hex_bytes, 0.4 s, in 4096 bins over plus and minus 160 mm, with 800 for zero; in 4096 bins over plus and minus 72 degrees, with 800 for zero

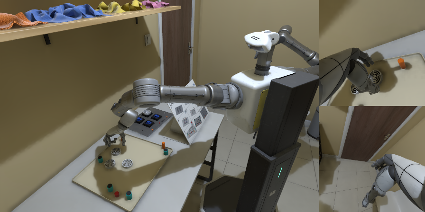R 782 456 1489, 0 100 0, -46 0 89, 104, tips 9 -10 133, 25 112 135, 7 113 135, -11 113 131. L -293 758 903, 0 100 0, 100 0 -3, 69, tips 12 -8 134, 26 -94 136, 7 -94 135, -11 -43 71. Base. Camera 819, -2 49 87, 100 5 0

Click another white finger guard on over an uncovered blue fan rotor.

8008008008008008000008008008008008008008008008008008008007647C38DF7F88027F0540800800800800800800800800800800800800800800800
